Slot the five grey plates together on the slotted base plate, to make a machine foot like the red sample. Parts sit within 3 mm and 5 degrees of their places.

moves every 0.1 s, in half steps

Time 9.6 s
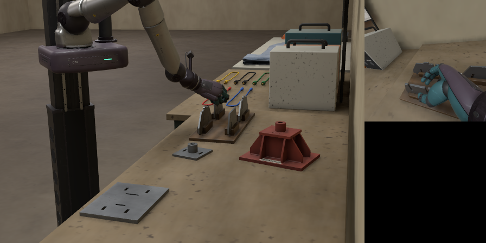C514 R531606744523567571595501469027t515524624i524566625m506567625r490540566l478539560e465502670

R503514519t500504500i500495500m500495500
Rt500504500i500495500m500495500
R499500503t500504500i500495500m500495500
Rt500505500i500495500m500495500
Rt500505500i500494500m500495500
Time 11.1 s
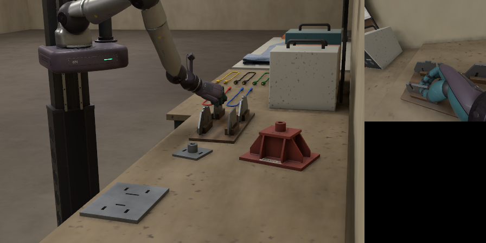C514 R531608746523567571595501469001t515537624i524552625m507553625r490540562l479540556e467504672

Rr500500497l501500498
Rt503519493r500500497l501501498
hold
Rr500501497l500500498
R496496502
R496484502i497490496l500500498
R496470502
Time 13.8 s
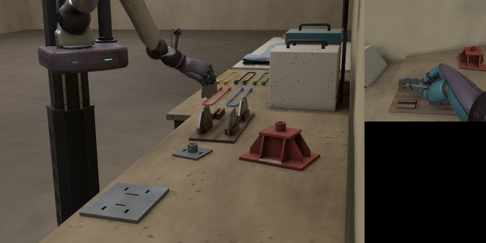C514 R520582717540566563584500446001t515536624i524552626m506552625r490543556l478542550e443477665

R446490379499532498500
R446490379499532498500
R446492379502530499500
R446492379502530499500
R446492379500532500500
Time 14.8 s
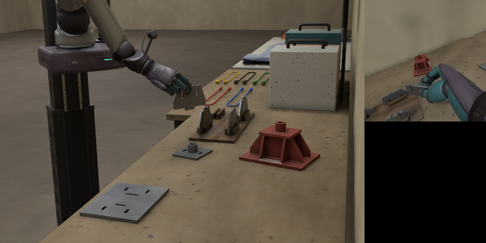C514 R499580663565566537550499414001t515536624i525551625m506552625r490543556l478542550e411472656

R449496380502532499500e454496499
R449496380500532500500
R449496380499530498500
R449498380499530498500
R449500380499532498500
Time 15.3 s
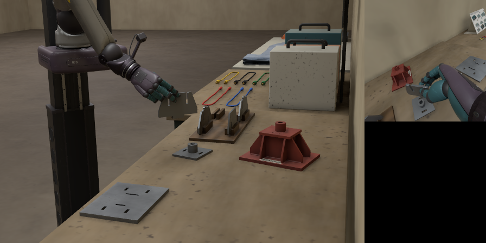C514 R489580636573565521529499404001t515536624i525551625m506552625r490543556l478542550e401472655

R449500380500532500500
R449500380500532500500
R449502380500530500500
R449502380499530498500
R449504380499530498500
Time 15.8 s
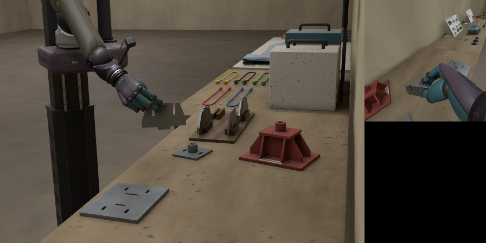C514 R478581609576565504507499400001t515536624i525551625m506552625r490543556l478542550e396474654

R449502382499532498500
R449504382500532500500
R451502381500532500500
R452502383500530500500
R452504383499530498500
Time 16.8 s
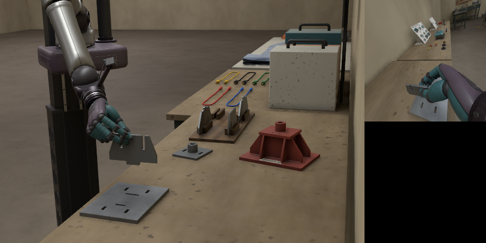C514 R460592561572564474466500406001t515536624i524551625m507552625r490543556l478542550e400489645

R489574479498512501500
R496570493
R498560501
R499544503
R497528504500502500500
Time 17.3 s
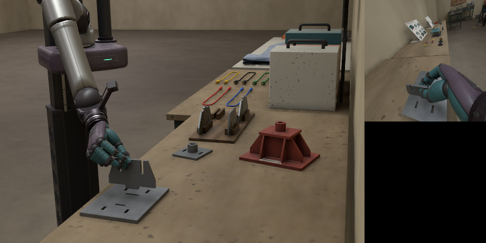C514 R459605559571564471463499407001t515536624i524551625m507552625r490543556l478542550e403501641

R498514501
R499506503
hold
hold
hold
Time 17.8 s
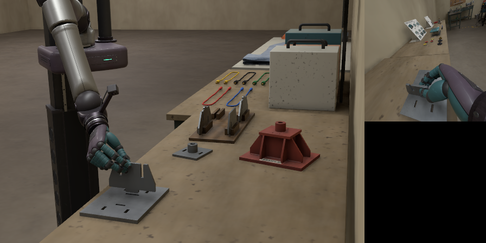C514 R459607559570565470462499408001t515536624i524551625m507552625r490543556l478542550e404503640

hold
R499496503499500498500
R501494502
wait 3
R499500498502500499500
R498502496
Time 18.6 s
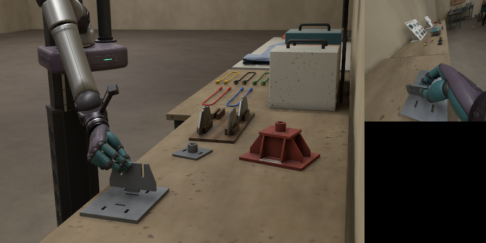C514 R460607559571564471462500408001t515536624i524551625m507552625r490543556l478542550e404503640

R498504496t505521492
R497504499
R498504501
R499504503
R499506503
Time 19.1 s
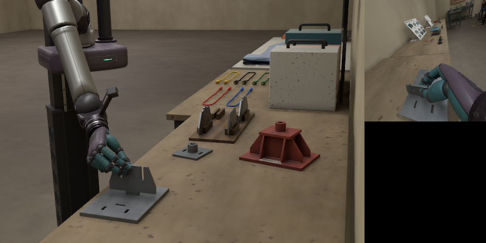C514 R460609558571564471462500408001t516536624i524551625m507552625r490543556l478542550e403505640

R499508503
R499510503
R498506501
hold
R499498503501500497500
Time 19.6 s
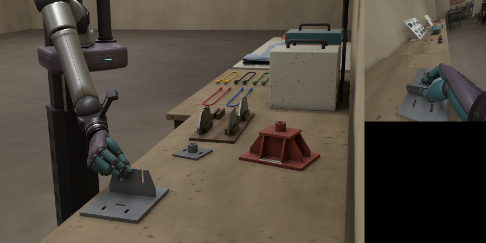C514 R459611558571564471462500408001t516536624i524551625m507552625r490543556l478542550e403506640

R499498503
hold
R499498503500500500500
R501498502t503511497i498494498m499496498
Rt499500500i500499500m500499500
R501496502t500498500i500502500m500502500
Rt500496500i501507501m500504500
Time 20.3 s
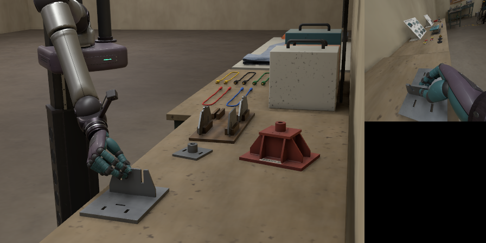C514 R459610558571564471462501408004t515534625i524552626m507553626r490543556l478542550e403507639

Rt501492499i500508499m500512500r500499502l500499501
Ri500511500m500511500r500496504l501498505
Rt500498500i499507499m500507500r500499505l500499504
Rr500499503l501498504
Rr500501504l500499504
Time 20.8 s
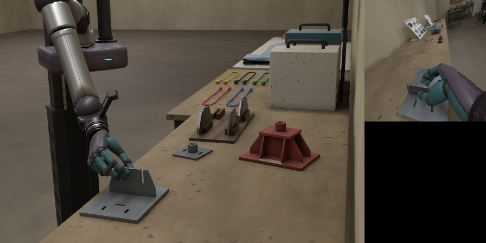C514 R460610558571564471462501408021t515528624i524564625m506564625r490541561l478540555e403507639

Rl501499504
R496500502r500501503
Rr500500502
Rl500500501
Rr500499501
Rr500499501
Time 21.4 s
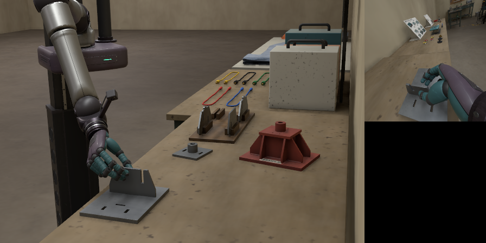C514 R459611558571564471462501408020t515529624i524564625m506564625r490540565l479539559e403507639

hold
R499494503t500494500i500506500m500506500
R501468506t500488500i500512500m500512500
R506440512499498503500
R520426539494492510500e534418525
R538434573491486518500
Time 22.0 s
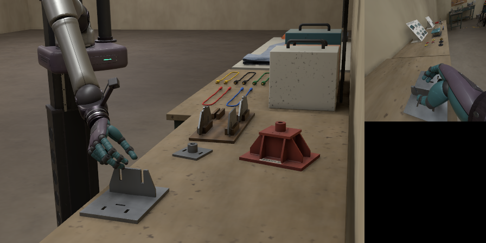C514 R461602562570566472464498407043t515518624i524576625m506576625r490540566l479539559e404499641

R555454600488482524500
R562472614488480529500
R564482622486478530500
R565486624486478530500
R565486624486478530500
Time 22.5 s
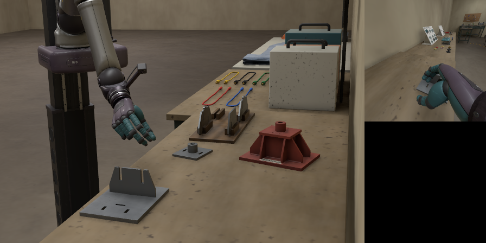C514 R474596587559577475481483403044t515517624i524576625m506576625r490540566l479539559e422483651

R564488622486478530500
R564488622486478530500
R565488624486476530500
R565488624487476532500
R565488624486478530500
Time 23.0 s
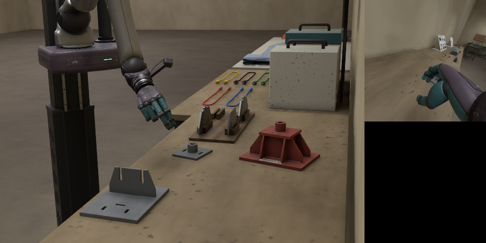C514 R488594614545586475503471404044t515517624i524576625m506576625r490540566l479539559e441476665

R564490622486478530500
R565490624486478530500
R565490624486478530500
R563490625486478530500
R563492625486478530500
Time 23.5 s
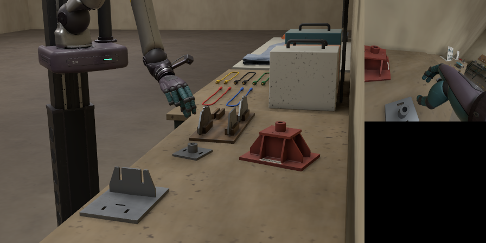C514 R502593640529591472525464410044t515517624i524576625m506576625r490540566l479539559e457471684

R562494623486478530500
R563496625486478530500
R563496625486478530500
R566496626486478530500
R565496624486478530500
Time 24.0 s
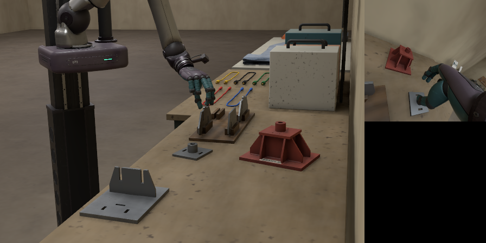C514 R516592667513593465548463420044t515517624i524576625m506576625r490540566l479539559e466470704

R563498625486478530500
R561500626486478530500
R562500628486478530500
R564500627488478529500
R563502625488478529500
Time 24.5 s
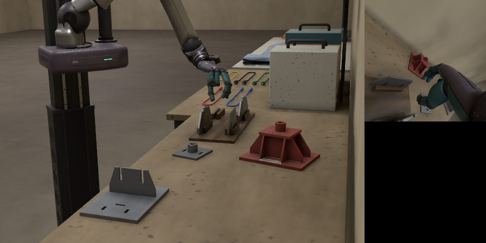C514 R530592693499590457568469433044t515517624i524576625m506576625r490540566l479539559e471473720

R563502625488478529500
R561504626486478530500
R561502626485478528500
R561502626485478528500
R561502626488478529500
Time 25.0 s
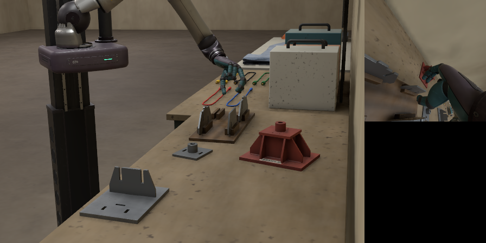C514 R543593720487584447583479448044t515517624i524576625m506576625r490540566l479539559e477482732

R562504623488478529500
R562504623488478529500
R560504624487478527500
R557506617487478527500
R543514590488480524500
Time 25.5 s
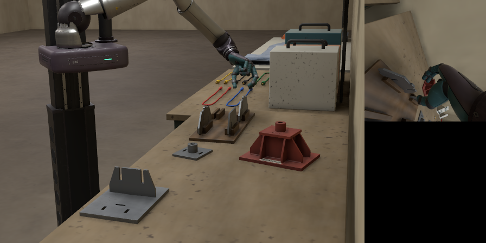C514 R557594746479574437593494463044t515517624i524576625m506576625r490540566l479539559e482499745

R528522558490484519500
R511520526495490512500
hold
R498502501
hold
hold
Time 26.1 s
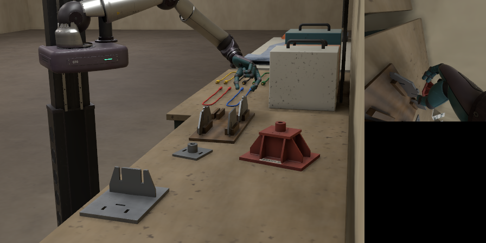C514 R559597751478571433595500469044t515517624i524576625m506576625r490540566l479539559e483508750

hold
hold
hold
R498498496
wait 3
R492514484t500506500i500496500m500495500
R489530470
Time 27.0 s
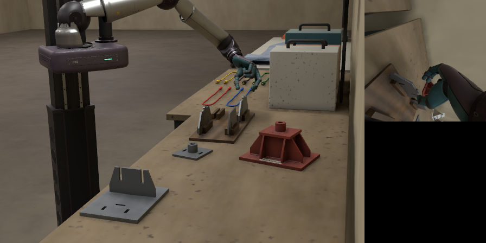C514 R559597751478571433595500469042t515518624i524575625m506575625r490540566l479539559e483508749

R486540460i500496500m500495500
R487538462t500504500i500496501m500495500
R487532466t500504500i500496500m500495500e503508494
R488526472t500504500i500495500m500495500
R491516482t500504500i500494500m500495500
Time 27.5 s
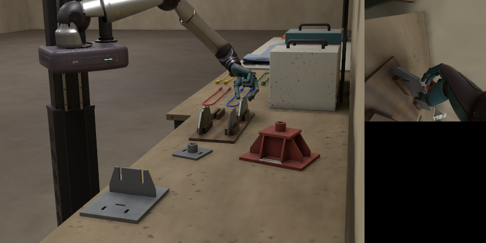C514 R557605743478571433595500469027t516526624i524568625m506567625r490540566l479539559e484509746

Rt499504500m500495500
Rt499505500i500495500m500495500
R497500499t500505500i500494500m500494500
Rt500505500i500494500m500494500
Rt500505500i500494500m500494500
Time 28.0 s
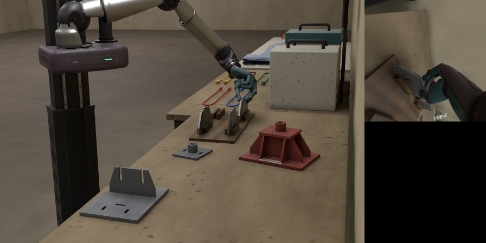C514 R556606742478571433595500469012t515533625i524560626m506558626r490540566l479539559e484509746

Rt500505500i500494500m500494500
Rt500505500i500494500m500494500
Ri500494500m500499500
Rt501507498i499497499m500497498
Rt501514495i498495497m499494496r500500497l501500498
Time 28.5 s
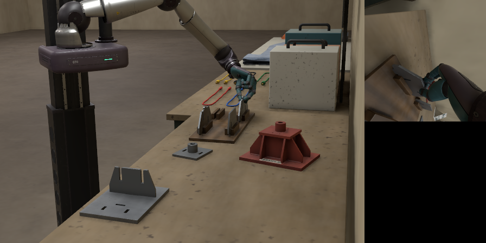C514 R557606742478571433595500469003t515536625i525554627m507554626r490540566l479539559e484509746

Rt502519492i497492495m499491495
Rr500500497l501500497
Rt502519493i498490496m499489495r500500497l501500497
hold
Rr500500497l500500498
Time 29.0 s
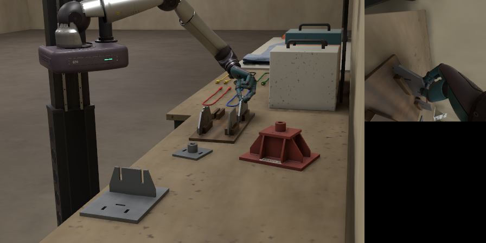C514 R556606742478571433595500469001t515537624i524553626m506553625r490540561l480539555e484509746

Rr500500497l500500498
R497496499
R497484499r500501498l500501498
R497470499
R500452500
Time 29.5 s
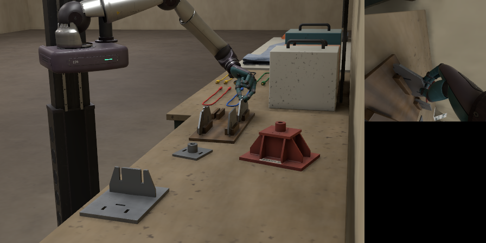C514 R556605742478571433595500469001t515537624i524553626m506553626r491541558l479540553e484508746

R500442500r499501499l500501499
R498440501
R498446501
R498462501t501519493r500501499l500501499
hold
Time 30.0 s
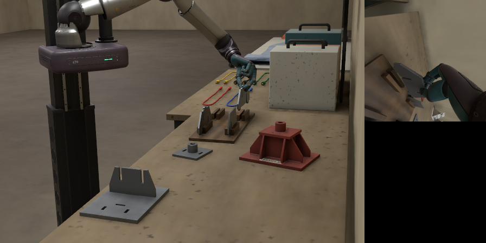C514 R557594742478571433595500469001t516537624i524553626m506553626r490542557l478541551e483500744

hold
hold
R496464497
R493436490
R480422461
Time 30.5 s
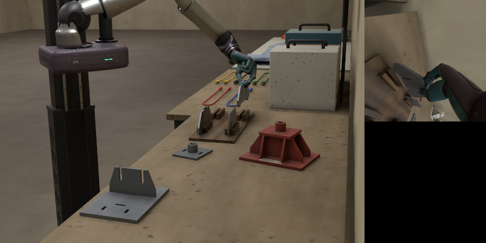C514 R557589741478571433595500469001t516537624i524553626m506553626r490542556l478542551e482497743

R463434429
R452456399
R444474385e472430442
R441486379e471440445
R440490376e469444446
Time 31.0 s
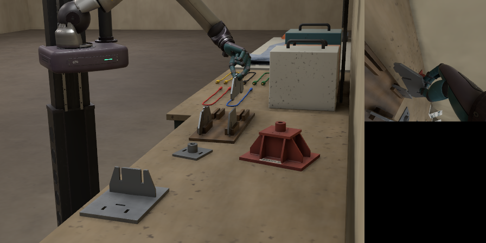C514 R547581721478571433595500469001t515537624i524553626m506553626r490542556l478542551e476480731

R440490376
R440488376
R440488378
R440488378
R440490378498500501500t500519493r500501500
